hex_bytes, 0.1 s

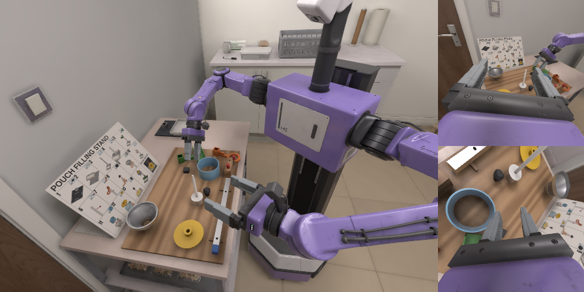R -152 583 670, -10 77 -63, -61 -55 -57, 40. L -16 404 329, -80 7 60, 60 14 79, 94. Base. Camera 710, -4 62 79, 100 6 0

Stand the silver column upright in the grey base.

87581E84C7EF81870A92F800800800800800800000800800800
